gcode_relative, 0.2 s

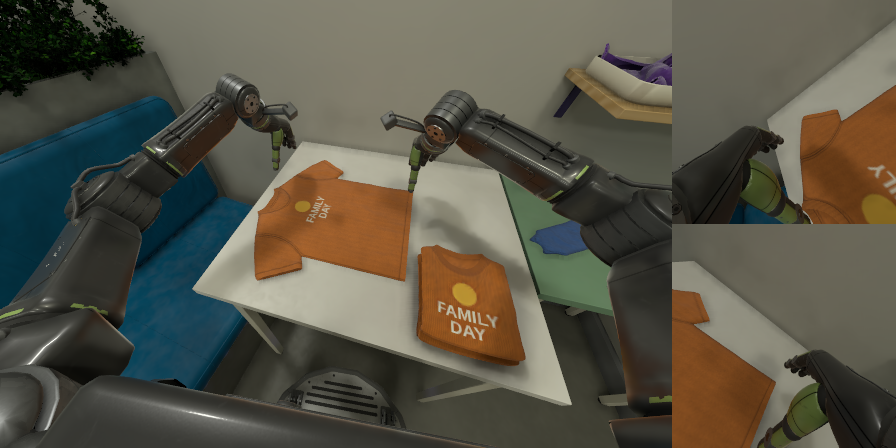R 620 -117 128, 0 1 -100, 99 -12 0, 96, tips 15 -12 123, 21 106 124, 4 106 125, -13 107 122, -28 104 102. L 663 251 126, 0 -1 -100, -99 13 -1, 96, tips 15 12 123, 21 -106 124, 4 -106 125, -13 -107 122, -28 -104 102. Base. Head 9 49. Camera 101 12 492, 65 10 -75, 15 -99 0

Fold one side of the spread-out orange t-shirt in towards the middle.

T1 G91 G1 X0.5 Y-0.1 Z-4.0 A0.0 B0.0 C0.0 S87.9
T1 M100 (thumb) 0.1 9.9 1.0
T1 M100 (index) 0.0 -9.4 1.0
T1 M100 (middle) 0.0 -10.0 0.0
T1 M100 (ring) 0.0 -9.9 0.0
T1 M100 (little) 0.0 -7.4 4.0
T2 G91 G1 X0.2 Y-0.5 Z-4.4 A0.0 B0.0 C0.0 S87.9
T2 M100 (thumb) 0.0 -9.5 1.0
T2 M100 (index) 0.0 9.5 1.0
T2 M100 (middle) 0.0 10.0 0.0
T2 M100 (ring) 0.0 10.0 0.0
T2 M100 (little) 0.0 7.5 4.0
